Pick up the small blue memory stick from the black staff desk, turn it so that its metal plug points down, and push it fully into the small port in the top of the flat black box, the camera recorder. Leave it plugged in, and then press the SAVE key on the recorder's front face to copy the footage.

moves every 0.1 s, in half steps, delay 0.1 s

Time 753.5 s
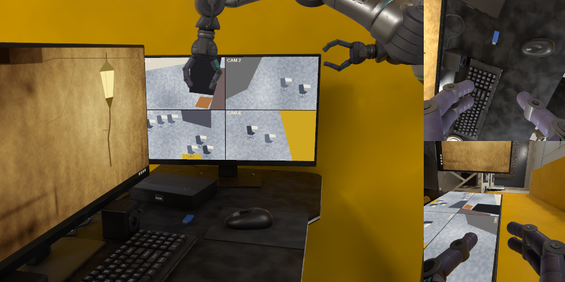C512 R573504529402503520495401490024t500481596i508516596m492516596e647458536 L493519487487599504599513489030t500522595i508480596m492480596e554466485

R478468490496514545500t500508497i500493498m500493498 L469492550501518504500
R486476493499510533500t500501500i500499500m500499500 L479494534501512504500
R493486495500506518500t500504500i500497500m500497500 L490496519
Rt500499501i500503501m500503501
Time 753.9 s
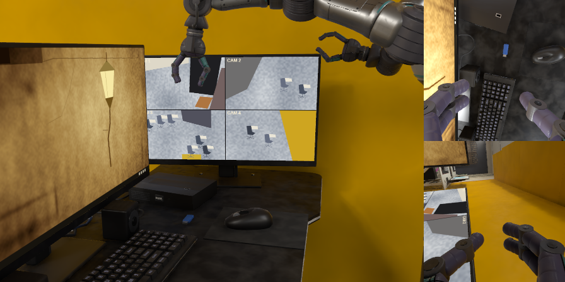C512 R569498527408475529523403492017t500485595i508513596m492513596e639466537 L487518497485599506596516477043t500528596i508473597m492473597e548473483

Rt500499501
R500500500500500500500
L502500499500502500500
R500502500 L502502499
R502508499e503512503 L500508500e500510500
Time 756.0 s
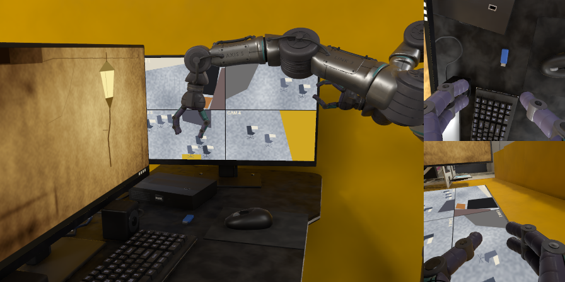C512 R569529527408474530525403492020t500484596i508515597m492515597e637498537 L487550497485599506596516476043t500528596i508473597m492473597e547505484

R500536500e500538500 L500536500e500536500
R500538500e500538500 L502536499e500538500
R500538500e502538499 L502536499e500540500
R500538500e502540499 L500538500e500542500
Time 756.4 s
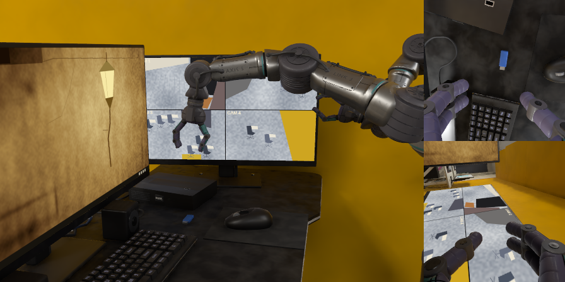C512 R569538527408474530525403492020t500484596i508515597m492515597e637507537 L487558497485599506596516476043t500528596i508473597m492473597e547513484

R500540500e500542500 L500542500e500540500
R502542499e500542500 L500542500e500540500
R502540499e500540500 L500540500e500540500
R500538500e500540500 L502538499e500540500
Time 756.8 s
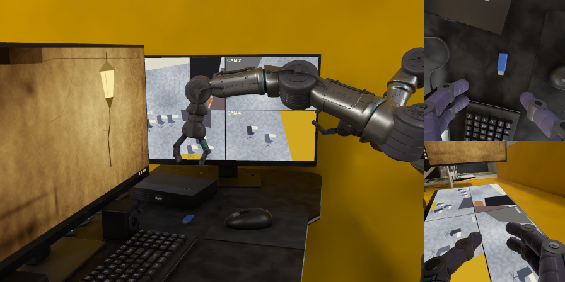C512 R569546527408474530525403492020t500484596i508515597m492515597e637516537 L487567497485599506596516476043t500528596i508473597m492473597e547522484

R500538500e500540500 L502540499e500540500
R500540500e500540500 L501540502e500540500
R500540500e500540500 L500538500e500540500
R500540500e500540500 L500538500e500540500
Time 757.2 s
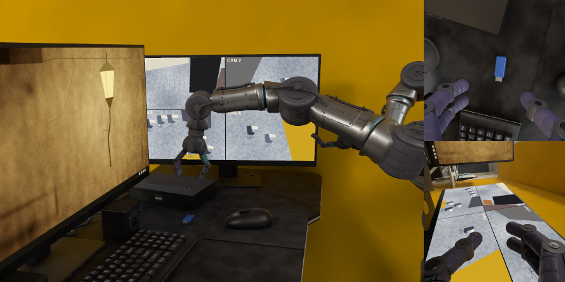C512 R569555527408474530525403492020t500484596i508515597m492515597e637524537 L487576497485599506596516476043t500528596i508473597m492473597e547530484

R502538499e500538500 L500538500e500540500
R502534499e502536499 L500534500e500538500
R500526500e506530498 L502526499e500534497
R500516500e504520499 L502516499e500524497
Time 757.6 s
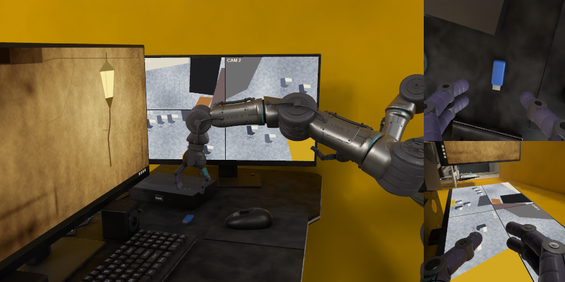C512 R569564527408474529525403492020t500484596i508515597m492515597e637533537 L487584497485599506596516476043t500528596i508473597m492473597e547539484

L500506500
hold
hold
hold
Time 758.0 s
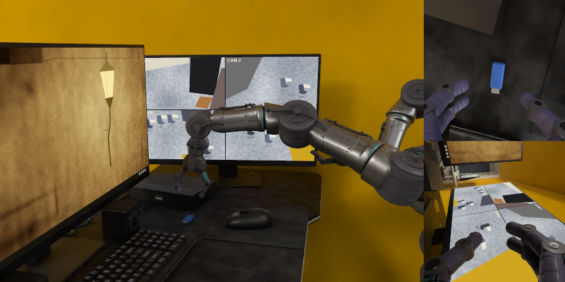C512 R569565527408474529525403492020t500484596i508515597m492515597e638535537 L487586497485599506596516476043t500528596i508473597m492473597e547542483

hold
L497522500499500496500t500497500i500503500m500503500
L496542501497500490500t500495500i500505500m500505500
L494554502495502488500t500495500i500505500m500505500
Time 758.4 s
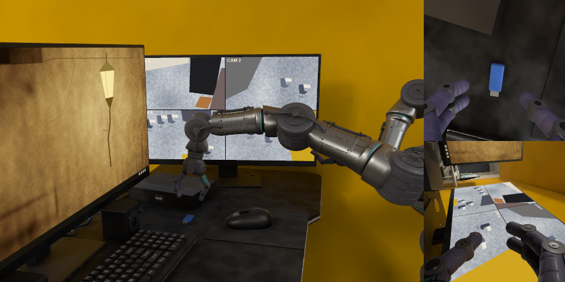C512 R569566527408474529525403492020t500484596i508515597m492515597e638535537 L486589497488599506596513476041t500526596i508474597m492474597e546544483

L496554501495502491500t500495500i500505500m500505500
L496544501496500493500t500496499
L498528501t500485496i500512497m500512497
L500514500t500499500i500501500m500501500
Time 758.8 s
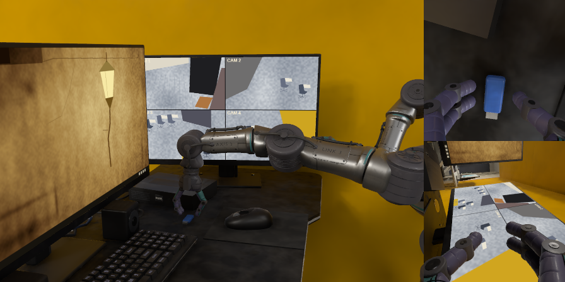C512 R569566527408474529524403492020t500484596i508515597m492515597e638535537 L485599498494600502597506475029t500520595i508480597m492480597e541555479

Lt500502501i500499500m500499500
hold
hold
L500500500
L500504500499502498500
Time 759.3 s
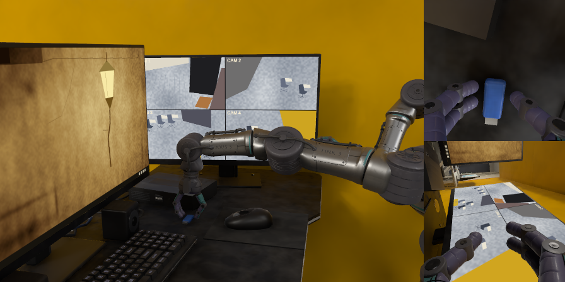C512 R569566527408474530525403492020t500484596i508515597m492515597e638535537 L485600498494600503597506475027t500519596i508481596m492481596e540556479

L500506500
hold
L501502502t500499500i500501500m500501500
Lt500496500i500504500m500504500
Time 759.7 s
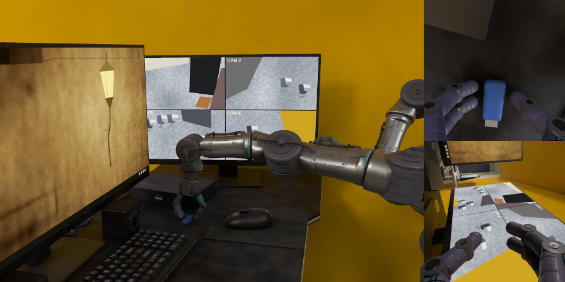C512 R569566527408474529525403492020t500484596i508515597m492515597e638535537 L485601498495600502597505475027t500519596i508481596m492481596e539558477

hold
Lt500496500i500504500m500504500
Lt500496500i500504500m500504500
Lt500496500i500504500m500504500
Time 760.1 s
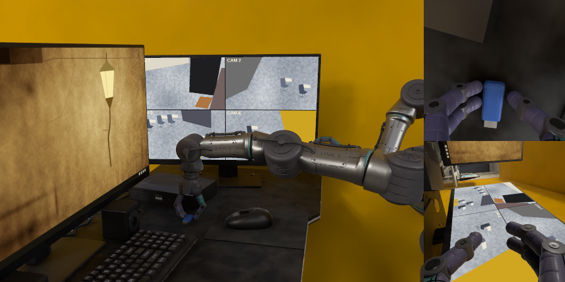C512 R569566527408474529525403492020t500484596i508515597m492515597e638535537 L486601498495600502597505475020t500516596i508485596m492485596e540558477

Lt500496500i500504500m500504500
R500500500 Lt500496500i500504500m500504500
Lt500499500i500501500m500500501
Lt500495498i500503499m500503499
Lt500491497i500506498m500506498
L499504498t500490496i500507497m500507497
Lt500490496m500507497
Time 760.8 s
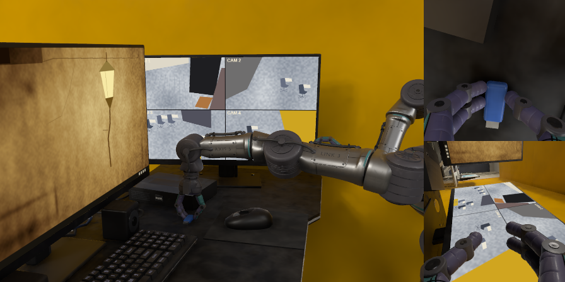C512 R569566527408474529525403492020t500484596i508515597m492515597e638535537 L485601498495600502597505475014t500514596i508488597m492488597e540558477

Lt500490497
Li500507498
Lt500491497
hold
hold
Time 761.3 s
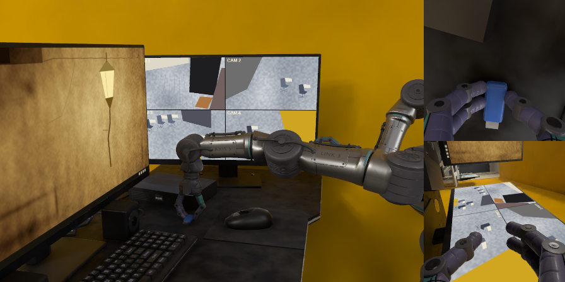C512 R569566527408474530525403492020t500484596i508515597m492515597e638535537 L485601498495600502597505475014t500514595i508488596m492488596e540558478

R488502489t500501500i500499500m500499500 L500488500
R476506478 L503470500501496502500
R466508469 L511450501505474503500
R460508465 L521434503510452505500
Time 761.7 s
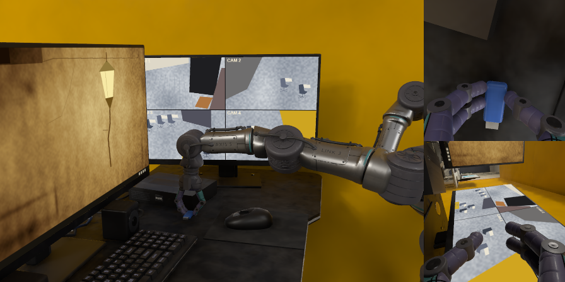C512 R566567524408474530525403492018t500485596i508514597m492514597e635536535 L486597498495600503597506478014t500514595i508488597m492488596e540555478

R457508465e467530483 L532428507511440507500
R459506467e474540494 L540430510511434507500
R461506473e478538495 L551434514510432505500
R464504476e479538494 L560440518512434505500
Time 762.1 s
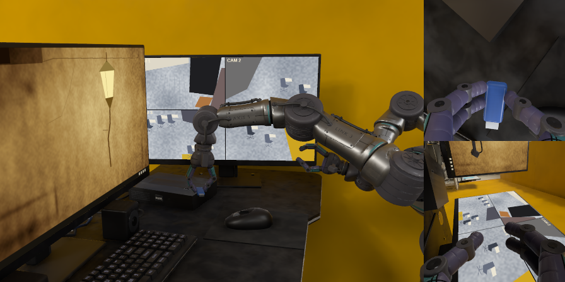C512 R557568517408474530525403492018t500485596i508514597m492514597e629542532 L493582500487599507596511524014t500514595i508488597m492488596e551539486

R468502480e483536496 L569446523512434505500
R469502485e486532496 L577450529511434507500
R471500490e488528495 L587458534510434505500
R475498492e489522493 L593464536511434504500
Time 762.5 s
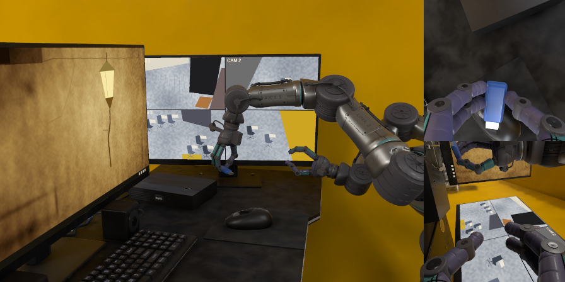C512 R549569513408474530525403492018t500485596i508514597m492514597e625550531 L509571506479598507572511568014t500514595i508488597m492488596e570529494

R481498496e492516494 L591472536511440504500e592474501
R483498499e495512497 L584480534508450504500e571442461
R487498500e497512500 L567484527505462503500e547444450
R492498499e498512501 L549488521505474503500e529464463
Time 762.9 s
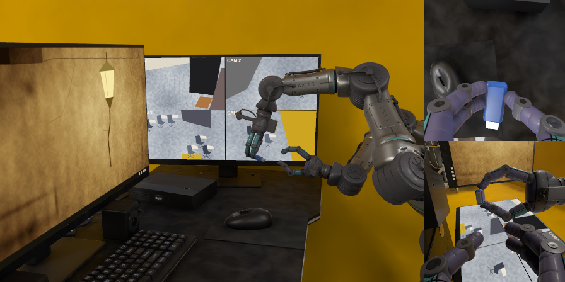C512 R545568512408474530525403492018t500485596i508514597m492514597e623554530 L527565513474596504538507592014t500514595i508488597m492488596e589522494

R496498501e500508503 L529494512504484502500e514482480
L512496505
hold
L500500500
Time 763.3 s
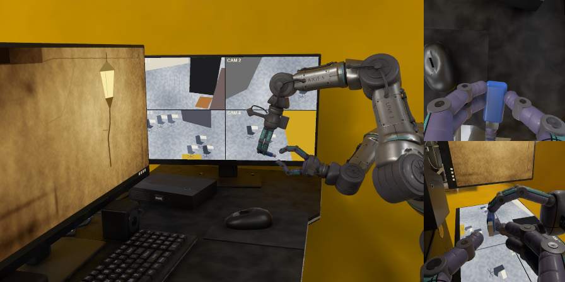C512 R544568512408474529525403492018t500485596i508514597m492514597e623555530 L532564516472596503529505596014t500514595i508488597m492488596e594517489

R500500500t500501500
R488498505t500503500i500498500m500498500e499506498
R474494509500502500500t500501500i500500501m500500501e493522495
R471492509t500503499i500498499m500498499e491522492
R480494507t500501500i500499500m500499500
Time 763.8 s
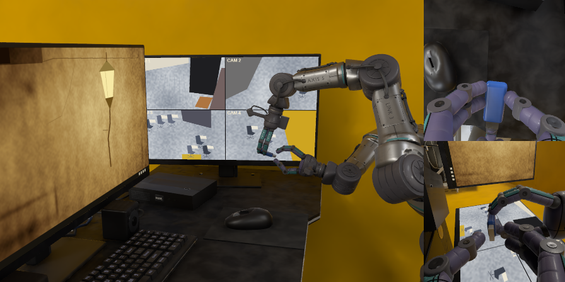C512 R541568513408474530525403492015t500487596i508513597m492513597e623558530 L532564516472596503529505596014t500514595i508488597m492488596e594518489

R490496503t500504500i500496500m500496500
Rt500504500i500496500m500496500
R500500500t500505500i500495500m500495500
R500500500t500499500i500495500m500495500
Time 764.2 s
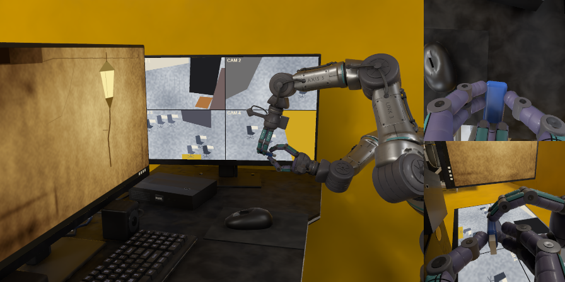C512 R538567514408474530524403492010t500490596i508511597m492511597e622559528 L532564516472596503529505596014t500514595i508488597m492488596e594517489

Ri500495500m500495500
Ri500495500m500495500
Ri500494500m500494500
Rt500507498i500497499m500497499
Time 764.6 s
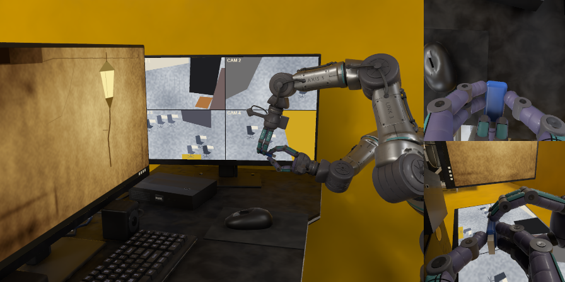C512 R538567514408474530525403492006t500488596i508506597m492506597e622559528 L532564516472596503529505596014t500514595i508488597m492488596e594517489

Rt500514494i500494496m500494496
Rt500519490i500490493m500490493
Rt500516491i500488493m500488493
Rt500515492i500487493m500487493
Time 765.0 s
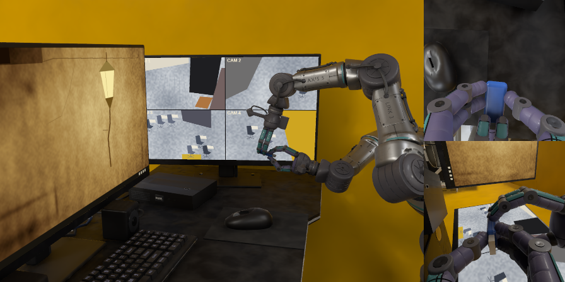C512 R538567514408474530525403492003t500491595i508506597m492506597e622559528 L532564516472596503529505596014t500514595i508489597m492488596e594517489

hold
Rt500515493
Lt500491497i500508497
hold
hold
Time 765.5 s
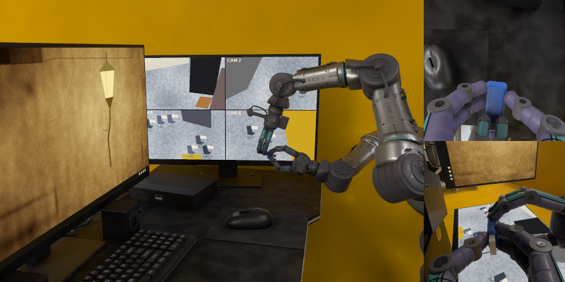C512 R538567514408474530525403492003t500491595i508506596m492505596e622559528 L532564516472596503529505596014t500514596i508489597m492488596e594517489

Lt500494498i500505498m500505499
Lt500499500i500501500m500501500
Lt500501500i500499500m500499500
Le495496494
Lt500501500i500499500m500499500
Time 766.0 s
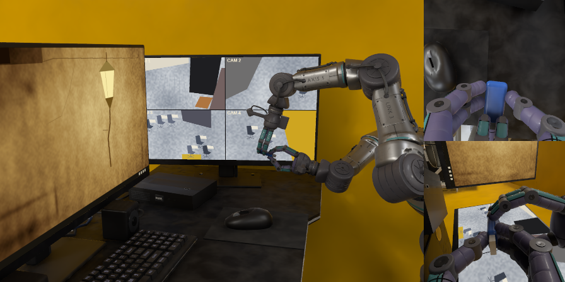C512 R538567514408474530525403492003t500491596i508506596m492505596e622559528 L532564516472596503529505596016t500515596i508487597m492487597e594517489

L500500500i500499500m500499500
Lt500503500i500497500m500497500
Li500497500m500497500
Li500496500m500497500
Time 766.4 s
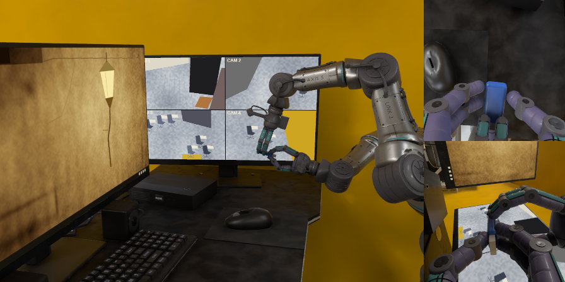C512 R538567514408474530525403492003t500491596i508506596m492505596e622559528 L532564516472596503529505596020t500517596i508486597m492485597e593517488

Lm500497500
hold
hold
R500500500507504496500 L500500500500500497500e492494494
R500500500531510490500e500502500 L500500500497500490500e476490487
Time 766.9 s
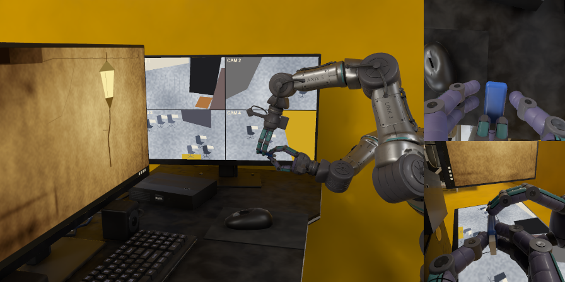C512 R538567514408474530525403492003t500491596i508506596m492505596e622559528 L532564516472596503529505596025t500518596i508482597m492482597e593517488

R499498498553514482500e503504503 L499500498496500483500
R500500500573520475500e503504503 L497500500495500475500
R500500500588524470500e501502502 L498500501494500471500
R499500498593526468500e497500497 L497500500494500468500
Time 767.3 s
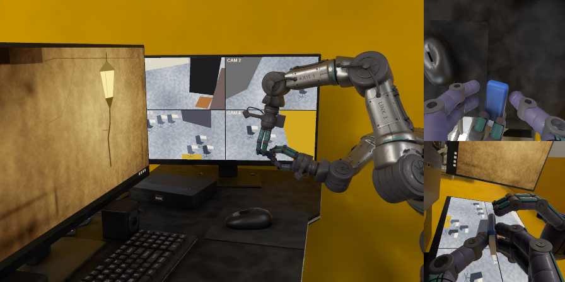C512 R538567514408474530510411456003t500491596i508506596m492505596e622559529 L532564516484599501530504595025t500518596i508482597m492482597e586516486

R499500498593526468500e500504500 L497500500494500468500
R500500497593526468500e500502500 L497500500493500470500
R500500500588524470500e497496497 L497500500494502471500t500498500i500503500m500502500
R500500500570520477500 L497500500495502475500t500495500i500505500m500505500
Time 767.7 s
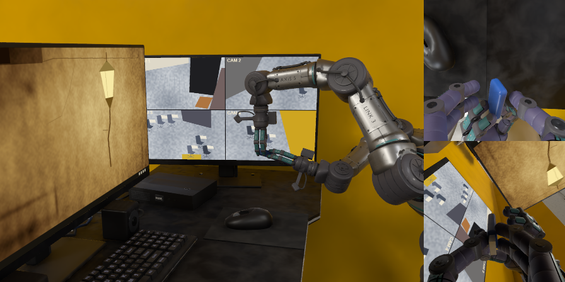C512 R538567514408474530481462410003t500491596i508506596m492505596e622560528 L532565516507600496530501595025t500518596i508482597m492482597e575519487

R502498499547514484500 L497500500497500484500i500505500
R502498499522506492500 L500500500t500495500i500505500m500505500
L503500500499500498500t500495500i500505500m500505500
Lt500495500i500505500m500505500
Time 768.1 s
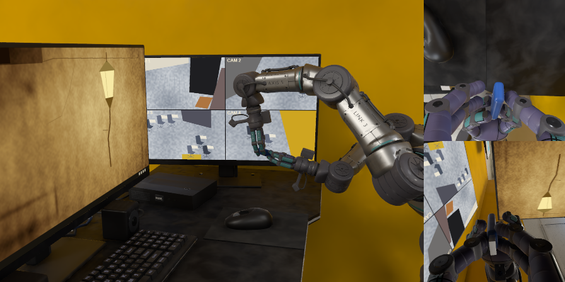C512 R538567514408474530469500405003t500491596i508506596m492505596e621556527 L532565516520598494531500595015t500513596i508487597m492487597e569522487

R500500500500500500500 L500500500t500495500i500505500m500505500
Lt500499500i500505500m500505500
Lt500501500i500506500m500505500
Li500501500m500505500
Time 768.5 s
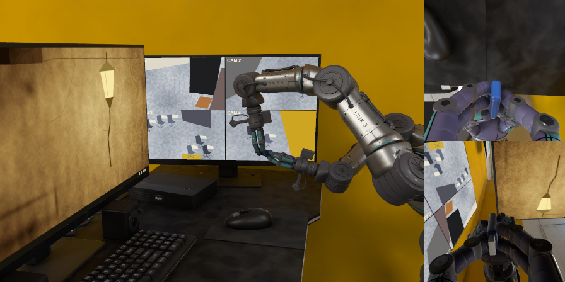C512 R538567514408474530469500405003t500491596i508506596m492506596e621556527 L532565516520598493531500595006t500510596i508492597m492492597e569523487

Lt500497499i500502499m500501499
Lt500489496i500506497m500505497
Lt500484492i500511495m500509495
Lt500482491i500513494m500512494
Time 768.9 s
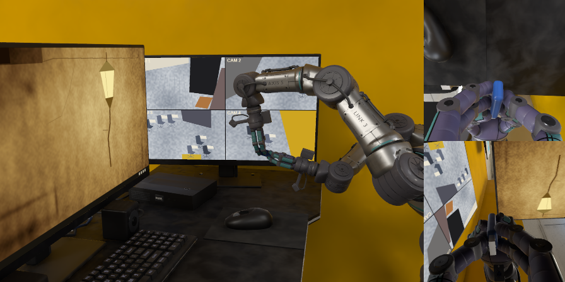C512 R538567514408474530469500405003t500491596i508505596m492506596e621556527 L532565516520598493531500595005t500510596i508494597m492494597e569523487

Lt500484491i500513493
Rt500510495i500491496m500491496 Lt500480487i500517490m500516491
Rt500502499i500498499m500498499 Lt500473479i500523485m500522486
Rt500499500i500501500m500501500 Li500523485
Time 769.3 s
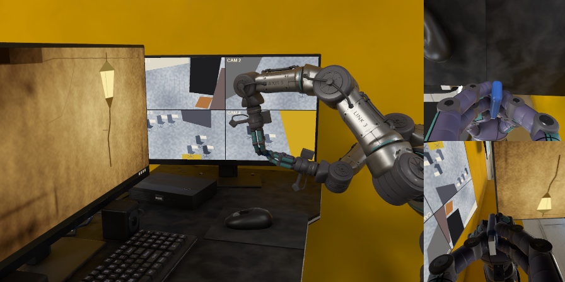C512 R538567514408474530469500405003t500491596i508506596m492506597e621556527 L532565516520598493531500595003t500508596i508495597m492494596e569523487

Li500523484m500522485
Rt500499500i500501500 Li500524484
Ri500501500m500501500
Rt500497500i500503500m500503500
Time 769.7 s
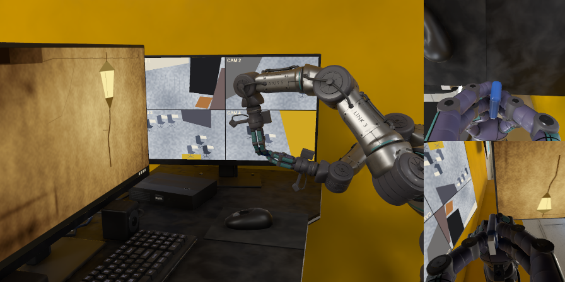C512 R538567514408474530469500405007t500489596i508507597m492508597e621556527 L532565516520598493531500595002t500508595i508495597m492494596e569523487

Rt500493500i500509500m500509500
Rt500494500
Rt500497500
hold
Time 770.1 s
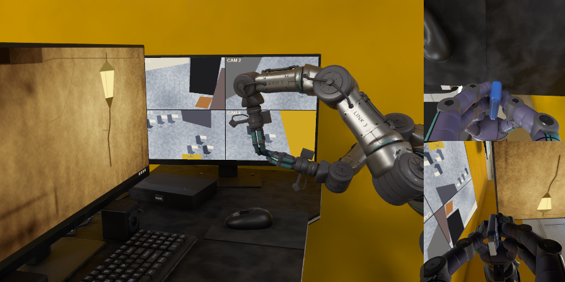C512 R538567514408474530469500405019t500484596i508514597m492514597e621556527 L532565516520598493531500595002t500508595i508495597m492494596e569523487

Rm500501500
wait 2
R503500500 L496498501
R509502498 L485496504501500504500
R517502496 L470496507506500513500
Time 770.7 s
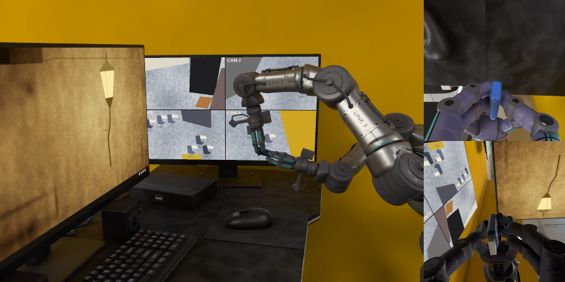C512 R538567514408474530469500405022t500483596i508516597m492516597e621556527 L531565516520598493531500595002t500508595i508495597m492494596e569523487

R530504495 L447496511513502534500
R540506498e515500524 L428498514519504550500
R547504502 L415506514523504559500
R550500510 L405514515525504563500
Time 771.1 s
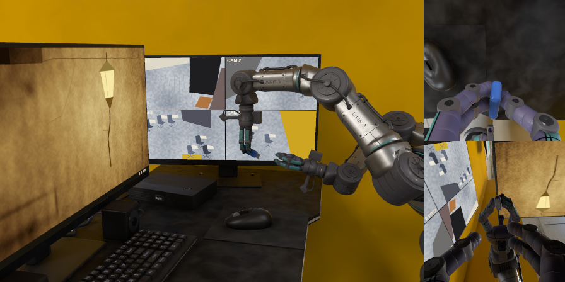C512 R544569513408474530469500405022t500483596i508516597m492516597e623556530 L520564518497600502532499595002t500508595i508495597m492494596e568523487

R551498517 L402522515526504565500
R553496523 L405528515526504565500
R556494529 L411534512523504564500
R555490534e548484538 L420536510523504564500
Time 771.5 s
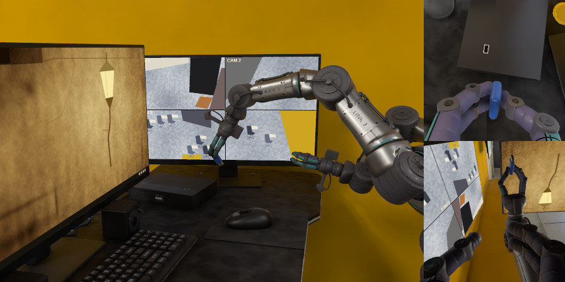C512 R555568517408474530469500405022t500483596i508516597m492516597e630552537 L499569522453586520536498593002t500507595i508495597m492494596e568523488

R552488537e548490535 L435536510523504559500
R547488537 L452532509519504550500
R535492528 L472522508514502535500
R520496517 L485514504508502522500t500475481i500524483m500523485
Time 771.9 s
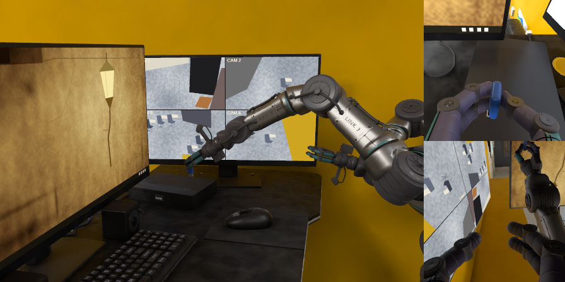C512 R566566524408474530469500405022t500483596i508516597m492516597e640549545 L484576524423555532539500592002t500507595i508495597m492494596e562528488

R509496508 L494504502505500512500
hold
hold
hold
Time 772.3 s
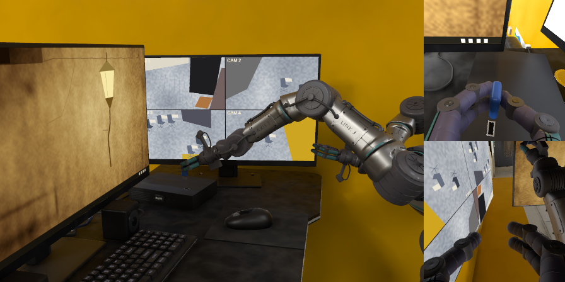C512 R569566527408474530469500405022t500483596i508516597m492516597e643548547 L482577525418545535539501592002t500508595i508495597m492494596e560530488

L505508496
L509516495
L509518495498498501500
L507518496
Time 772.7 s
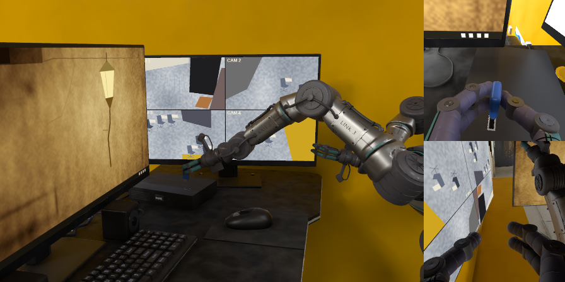C512 R569566527408474530469500405022t500483596i508516597m492516597e643548547 L483580524418545534539501592002t500508595i508495597m492494596e560530488

L504514499498498501500
L502510499
L500504500500498500500
hold
